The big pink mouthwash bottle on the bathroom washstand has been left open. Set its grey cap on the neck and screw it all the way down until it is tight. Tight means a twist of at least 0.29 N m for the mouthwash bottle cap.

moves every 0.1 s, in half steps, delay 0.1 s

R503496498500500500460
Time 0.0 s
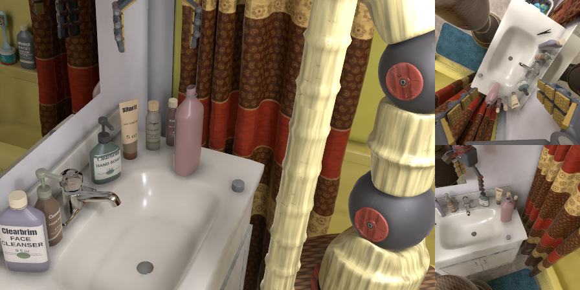C533 R475612510500600500402500479132e549523436

R510502500500498500460
R520510508500492500460
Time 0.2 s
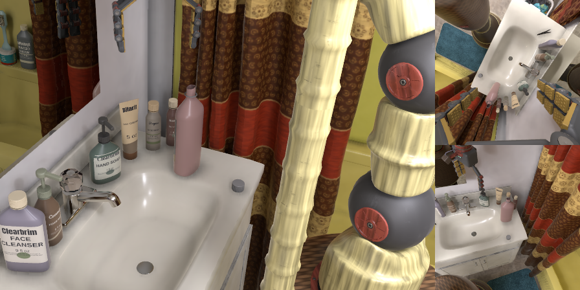C533 R475612510500600500402500479132e549523436

R536524517500486500500
R551536526500480500460
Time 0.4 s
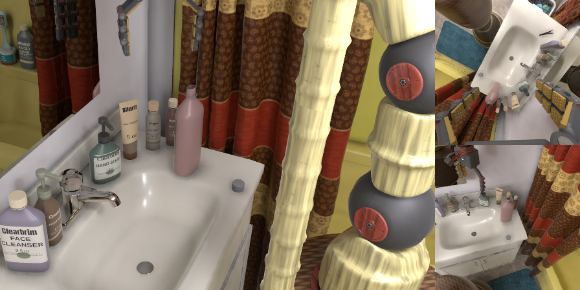C533 R478614511500600499403500475124e549523437

R565548531500472500460
R571558534500466500460
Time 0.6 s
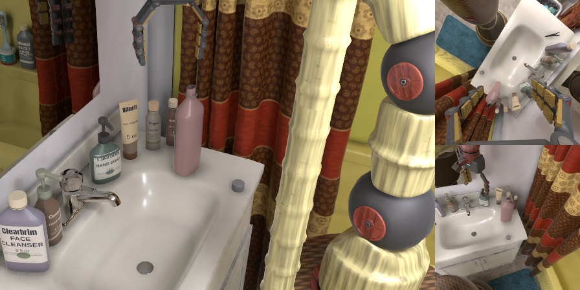C533 R484619515500600499406500466107e550523437

R572564535503462501460
R570568535502460499461
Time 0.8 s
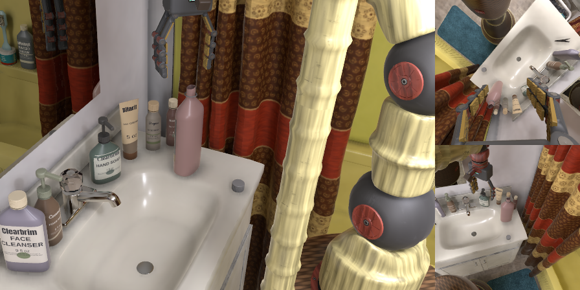C533 R489624518500600499410500457093e552524439

R566570533502460499500
R564574534502460499500
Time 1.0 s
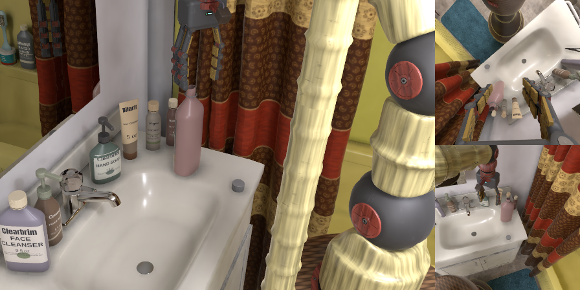C533 R499634523500600499420500441070e553525441

R562576530502458499500
R561580529502458499500
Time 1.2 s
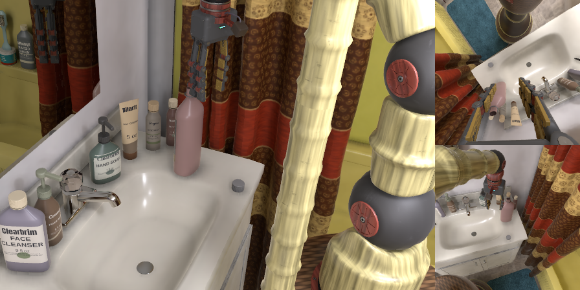C533 R505642527500600499430500429054e554526444

R557582527502460499500
R553584524500460500500
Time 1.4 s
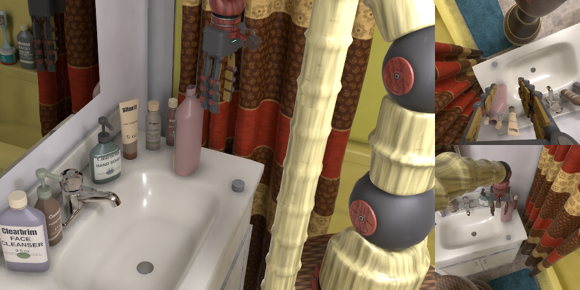C533 R512651530501600499442500419054e554529448

R547586523500458500500
R543590521503458501500
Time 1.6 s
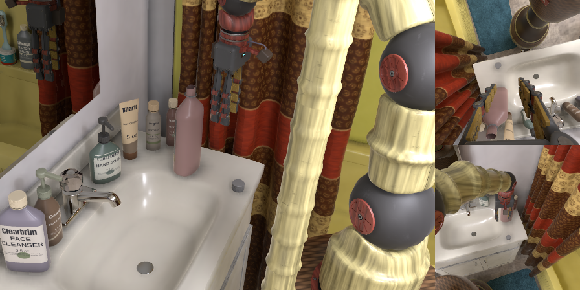C533 R517661533500600499455499411054e554531453

R540592519503458501500
R536594517502460499500
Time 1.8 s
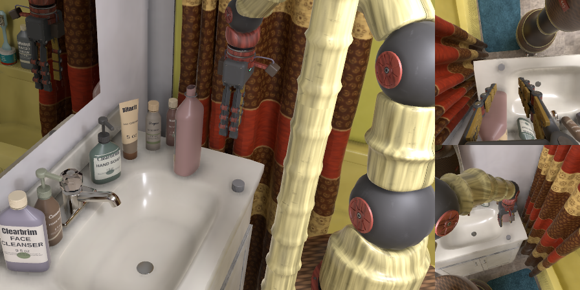C533 R521671535500600499470499405054e554535458

R529596514502460499500
R525598512503460501500
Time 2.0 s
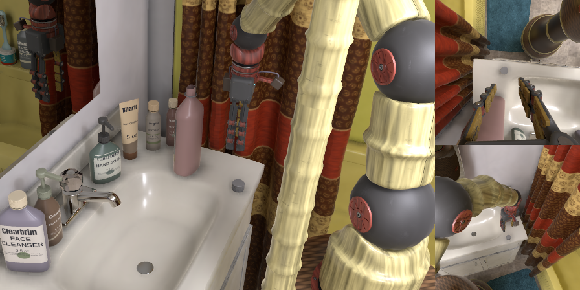C533 R525682537501600499484499401054e553540464

R520592508503464501500
R515582504503472501500
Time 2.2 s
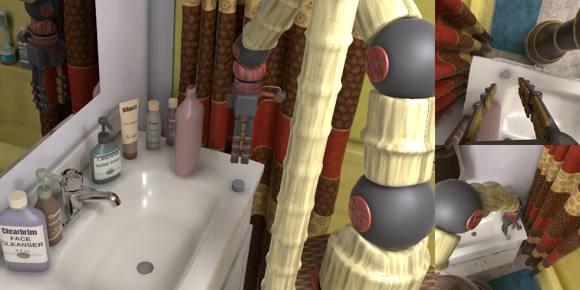C533 R527693538500600499499499400054e552545470

R509564503502478499500
R506542501500484500500
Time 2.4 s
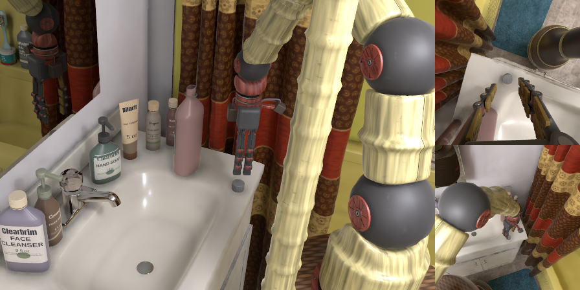C533 R529702539500600500509500400054e551550475

R504520499501492502500
R503506498
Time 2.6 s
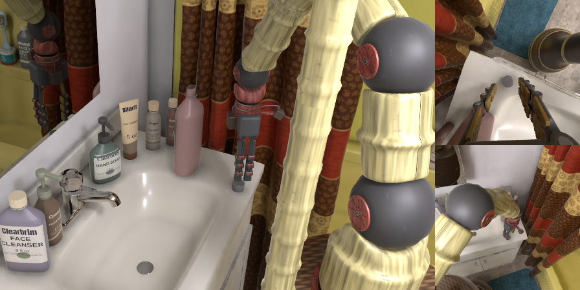C533 R529706539501600499514499401054e551553478

hold
hold
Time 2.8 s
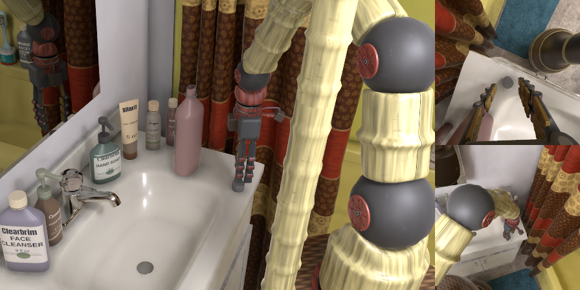C533 R529707539500600500515500401054e551554478

hold
hold
hold
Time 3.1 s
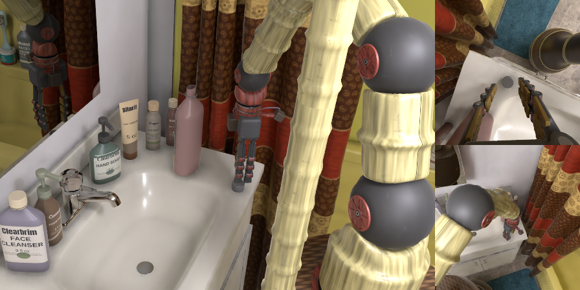C533 R529707539500600500514500401054e551554478

R503492498
hold
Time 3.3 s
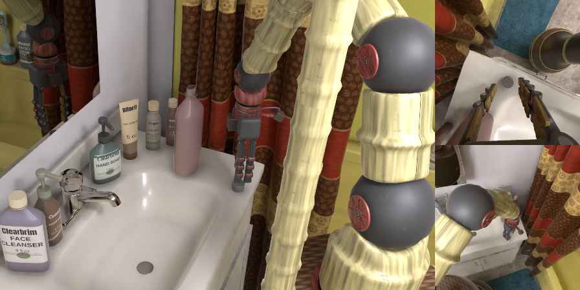C533 R529707539500600500514500401054e551554478

hold
hold
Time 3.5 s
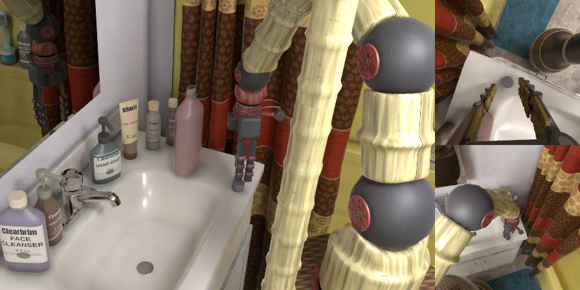C533 R529706539500600500514500401054e551553478

R502500499
R502510499
R501522497
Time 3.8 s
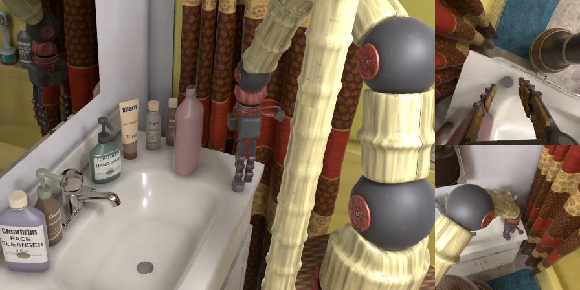C533 R529706539500600500514500401054e551554478

R498536497
R498544497
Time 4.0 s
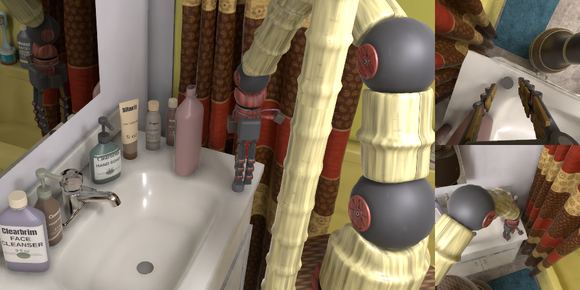C533 R529708539500600500514500401054e550555479

R499538496
R502524499
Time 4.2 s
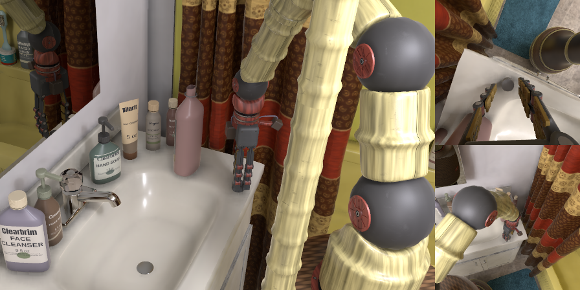C533 R528714539500600500514500401054e549559482

R503510498
hold
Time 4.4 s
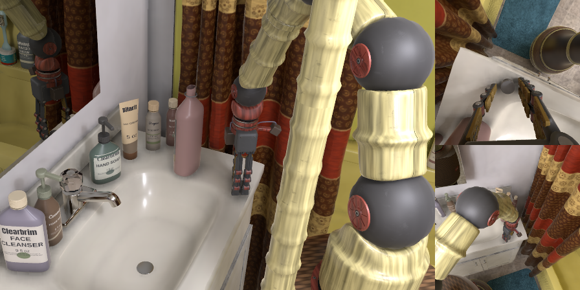C533 R528717539500600500514500401054e549561483

hold
R502496499500500500466
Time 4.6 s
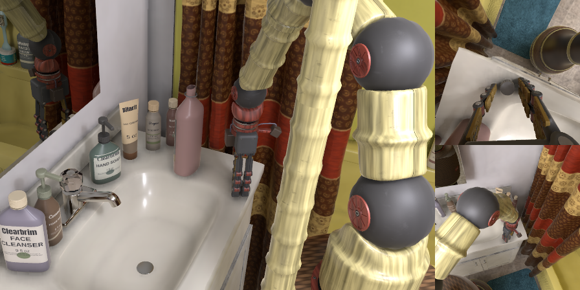C533 R528718539500600500514500401054e549561483

hold
hold
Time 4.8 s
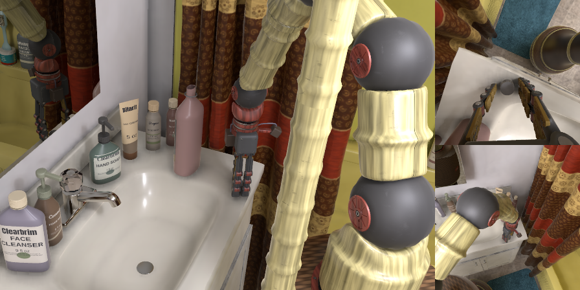C533 R528718539500600500514500401054e549561483

hold
hold
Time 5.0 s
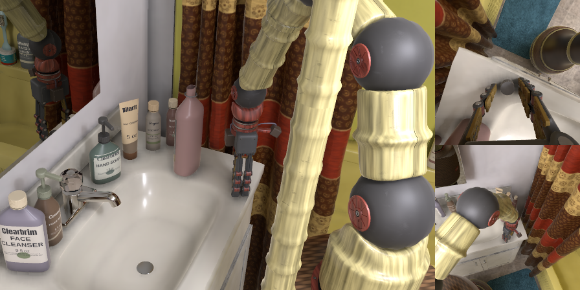C533 R528718539500600500514500401054e548561483

hold
hold
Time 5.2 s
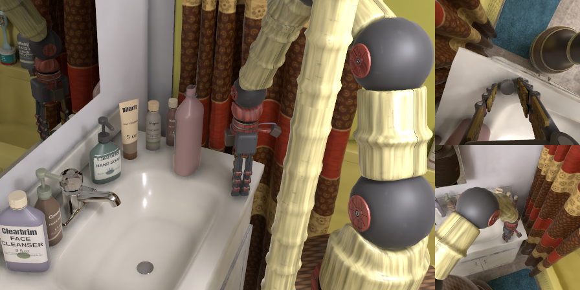C533 R528718539500600500514500401045e548561483

hold
hold
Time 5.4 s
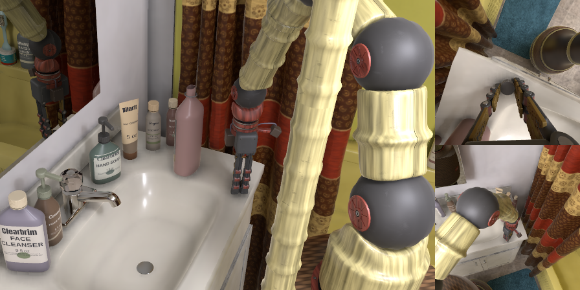C533 R528718539500600500514500401032e548561483

hold
hold
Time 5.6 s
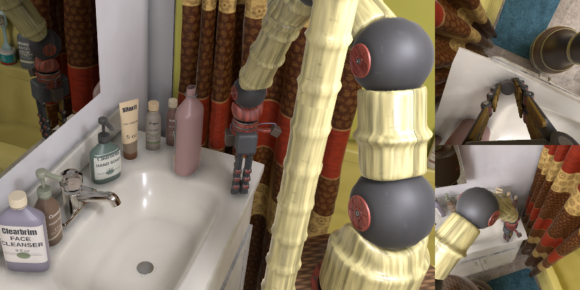C533 R528718539500600500514500401032e548561483

hold
hold
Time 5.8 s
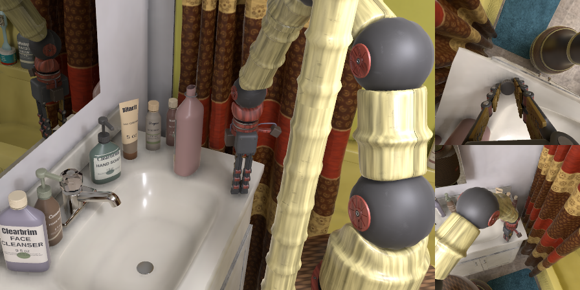C533 R528718539500600500514500401032e548561483

hold
R502482499
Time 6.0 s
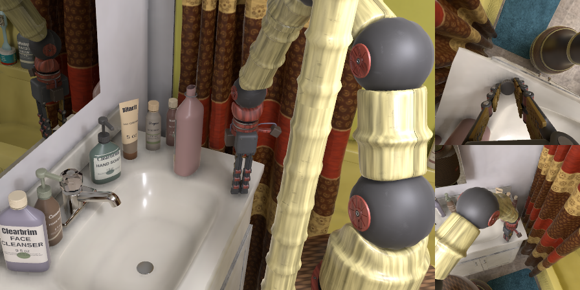C533 R528718539500600500514500401032e548561483

R500464500500498500500
R500440500500494500500
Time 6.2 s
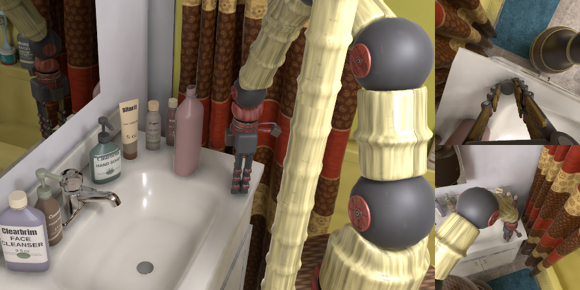C533 R528717539500600500514500401032e549560483

R499424498500490500500
R498406501500484500500
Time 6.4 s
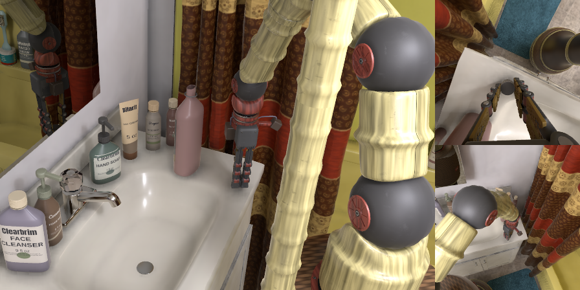C533 R528711539500600500516500401032e549557480

R498394501500476500500
R498390501500468500500
